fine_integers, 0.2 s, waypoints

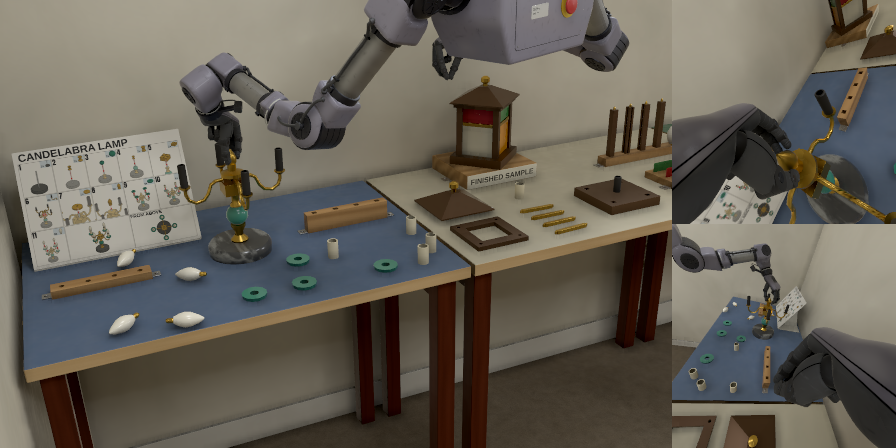R 395 -256 376, -21 25 -94, 66 75 5, 0, tips 15 41 124, 21 51 125, 5 49 125, -12 41 60, -27 39 55. L 591 303 252, 0 1 -100, -62 79 1, 31, tips 16 -24 123, 23 -70 126, 5 -69 125, -12 -43 56, -28 -41 50. Base. Camera -943 1234 831, 71 -58 -40, -65 -76 -5
39453,-25559,37595,-9889,-26594,-2355,0,1482,4098,12402,2077,5131,12537,500,4896,12473,-1155,4143,6018,-2733,3858,5499,59056,30265,25160,-10232,29699,198,3091,1571,-2374,12332,2253,-6997,12562,500,-6933,12479,-1182,-4327,5555,-2786,-4066,5044,0,0,0

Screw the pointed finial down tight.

39471,-25581,37594,-9895,-26602,-2349,0,1502,4411,12302,2077,4934,12450,500,4868,12393,-1148,4141,6027,-2735,3855,5506,59130,30181,25160,-16994,26410,71,3105,1572,-2374,12432,2253,-7097,12562,500,-6993,12473,-1182,-4127,5955,-2786,-3866,5344,2,13,-1
